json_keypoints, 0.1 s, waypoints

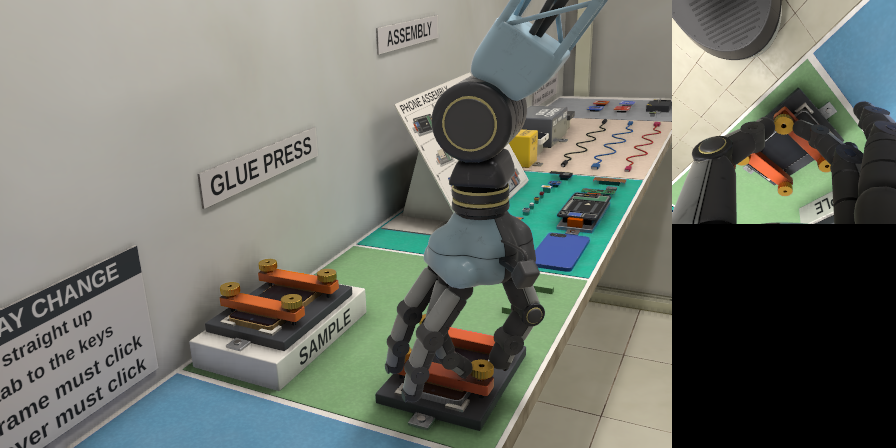R 490 148 912, -1 0 -100, 42 91 0, 22, tips 0 -24 176, 30 95 176, 0 21 178, -30 94 176. Base. Camera 33 704 1334, 74 -58 -34, -63 -77 -7
{"arm": {"points": [491.2, 148.1, 1031.8, 481.5, 129.3, 911.9, 499.2, 167.3, 911.8], "thumb": [0.0, -23.8, 175.9], "index": [30.3, 94.6, 176.1], "middle": [0.0, 21.5, 177.8], "ring": [-30.3, 94.0, 176.0]}, "base": [0.0, 0.0, 0.000]}

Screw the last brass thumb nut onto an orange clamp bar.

{"arm": {"points": [491.2, 148.2, 1034.1, 486.0, 138.8, 914.2, 494.8, 158.0, 914.1], "thumb": [0.0, -19.0, 174.4], "index": [30.3, 95.6, 175.6], "middle": [0.0, 12.7, 174.9], "ring": [-30.3, 94.0, 175.9]}, "base": [0.2, 0.0, 0.000]}
